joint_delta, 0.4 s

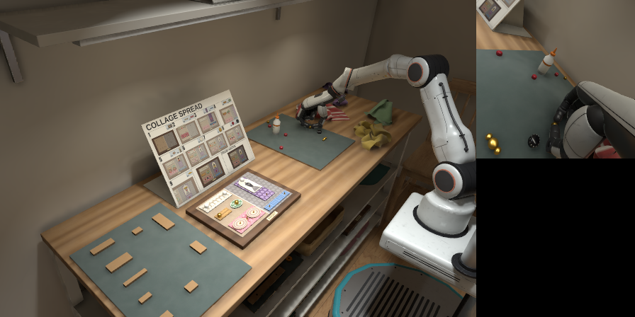R joints 29 37 82 28 53 -92, 718 -232 8, 0 1 -100, 92 39 0, 0, tips 24 52 154, 26 80 156, 9 62 95, -14 58 84, -30 58 76. Torso joints 379. Base. Camera 9 1129 790, 54 -64 -54, -75 -66 3

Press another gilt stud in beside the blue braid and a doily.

R481442540482499538500t501509496i501492496m500501495r499501496l500501497 B500500500
